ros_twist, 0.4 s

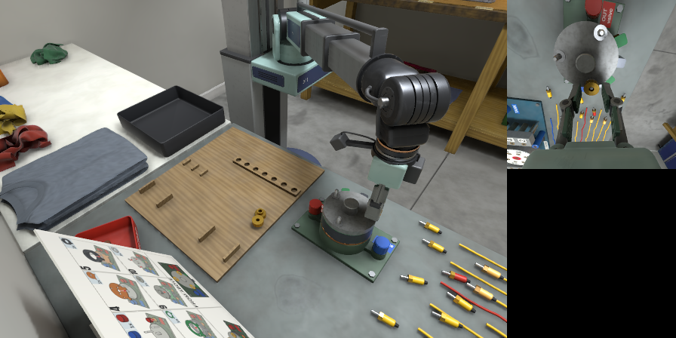R 662 -559 128, 0 0 -100, -19 98 0, 35. Camera 762 -977 581, -53 51 -68, 73 68 -6

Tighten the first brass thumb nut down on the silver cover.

twist: {linear: {x: 0.000, y: 0.000, z: -0.009}, angular: {x: 0.01, y: 0.02, z: 1.59}}
gripper: {position: 0.035}
